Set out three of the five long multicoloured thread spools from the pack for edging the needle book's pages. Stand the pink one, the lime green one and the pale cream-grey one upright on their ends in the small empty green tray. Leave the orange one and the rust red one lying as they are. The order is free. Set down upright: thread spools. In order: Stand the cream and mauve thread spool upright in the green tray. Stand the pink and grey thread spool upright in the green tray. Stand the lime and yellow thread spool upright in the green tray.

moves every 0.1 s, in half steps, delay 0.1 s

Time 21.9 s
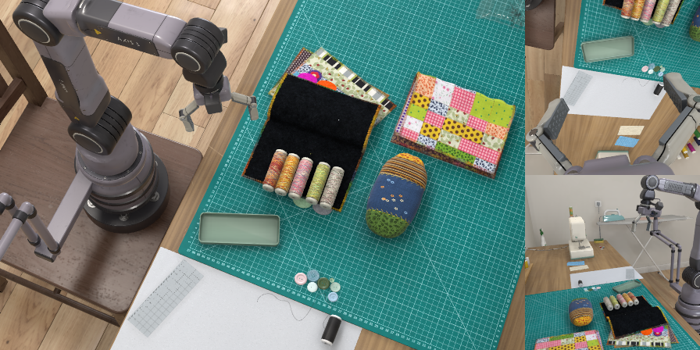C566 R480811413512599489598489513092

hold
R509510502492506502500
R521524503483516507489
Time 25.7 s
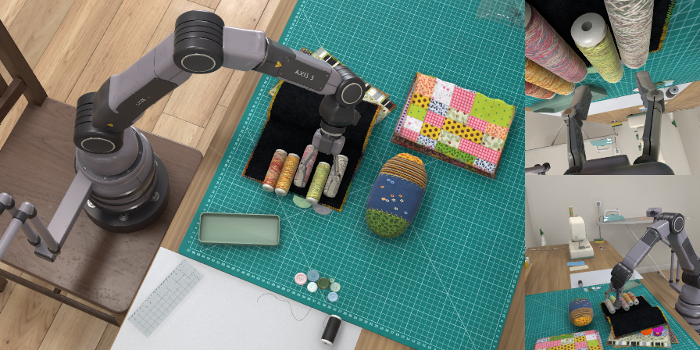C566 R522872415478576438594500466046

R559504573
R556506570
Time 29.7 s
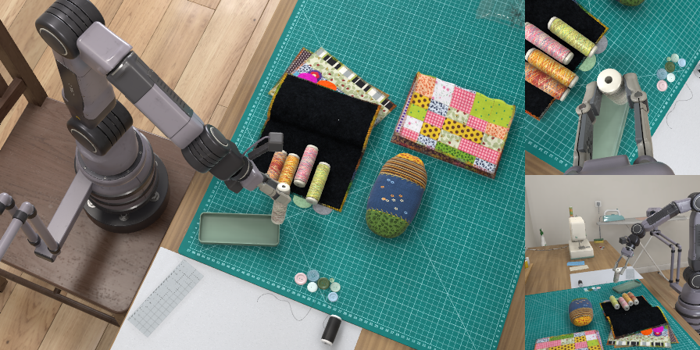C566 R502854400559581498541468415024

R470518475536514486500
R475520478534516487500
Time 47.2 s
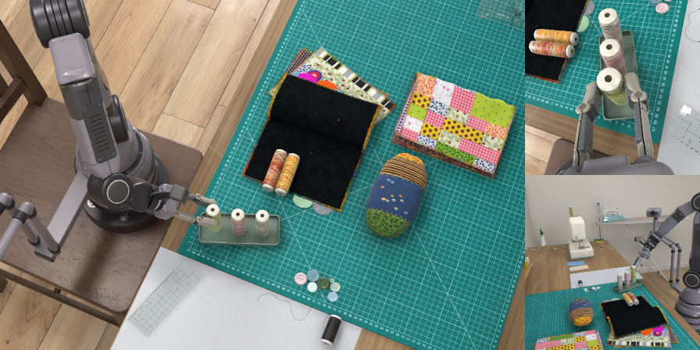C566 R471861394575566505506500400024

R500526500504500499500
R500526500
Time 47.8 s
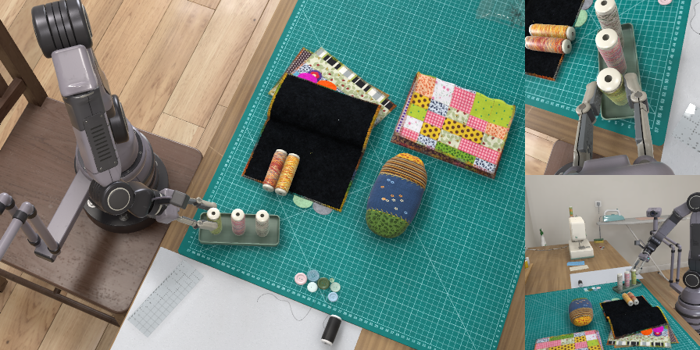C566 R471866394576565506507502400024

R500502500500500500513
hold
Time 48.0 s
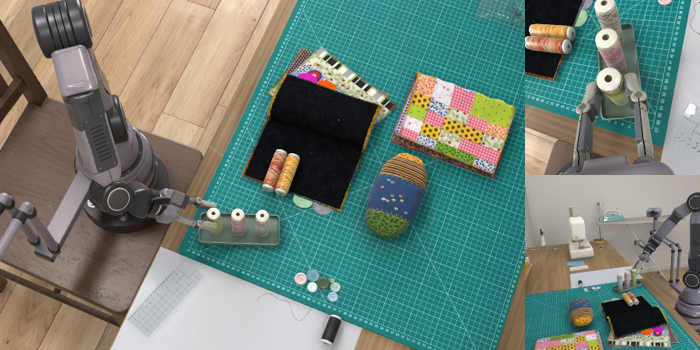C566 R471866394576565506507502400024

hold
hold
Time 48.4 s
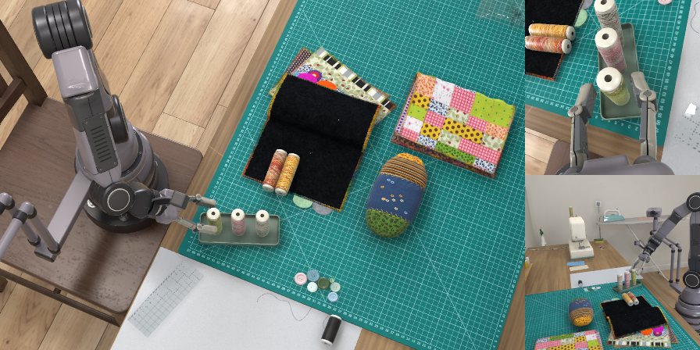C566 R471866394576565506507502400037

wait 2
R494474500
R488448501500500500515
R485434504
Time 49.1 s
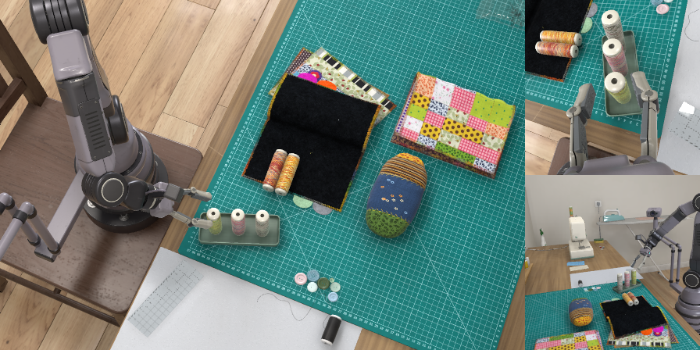C566 R469857395576565506506501400043

R484430517
R490456511
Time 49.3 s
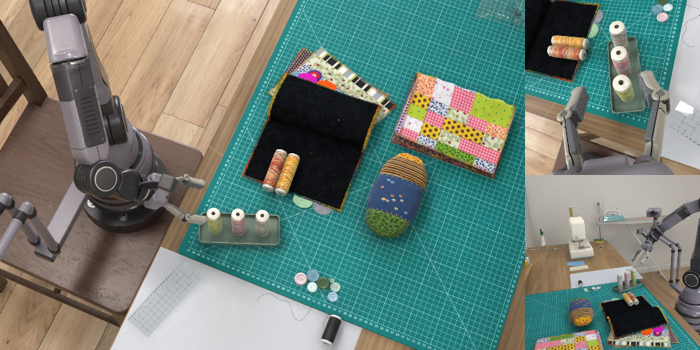C566 R467849396576565506507501400058

hold
R501498502500500500500
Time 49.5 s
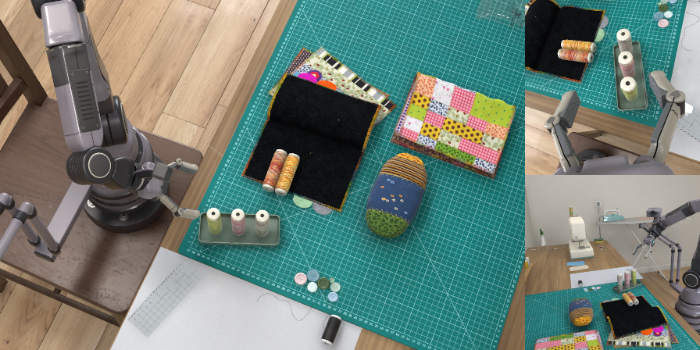C566 R466844397575565506507501400076

hold
hold
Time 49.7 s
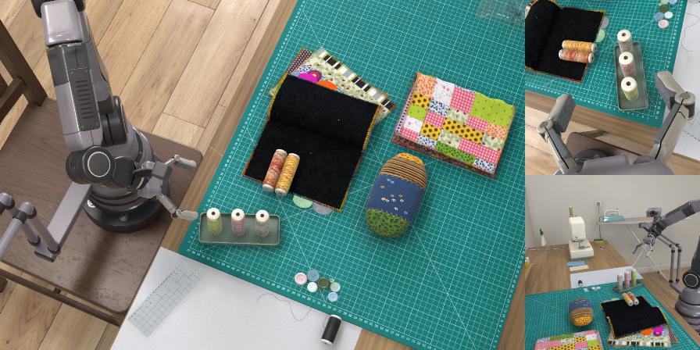C566 R466844397575565506507501400080

hold
hold
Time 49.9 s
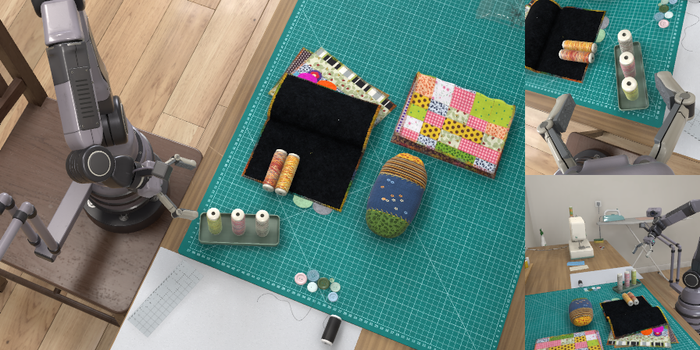C566 R466844398575565506507501400080

hold
hold
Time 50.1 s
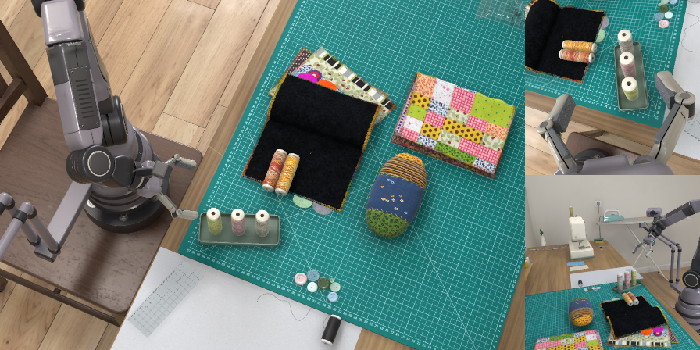C566 R466844398575565506507501400080

hold
hold
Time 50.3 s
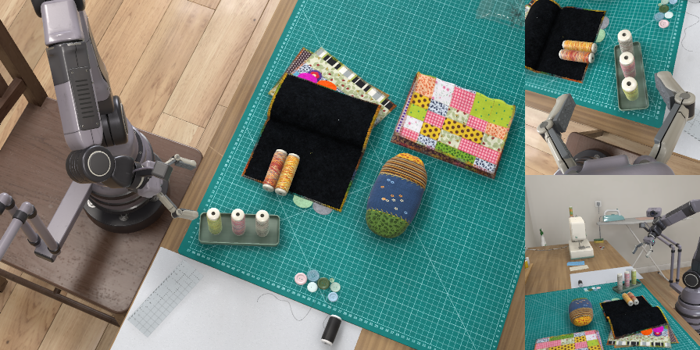C566 R466844398575565506507501400080

hold
hold
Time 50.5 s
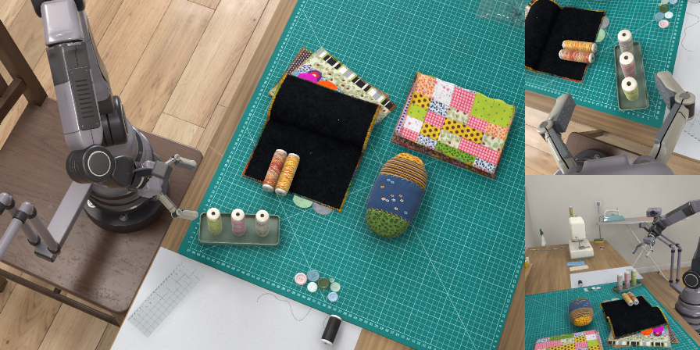C566 R466844398575565506507501400080

done
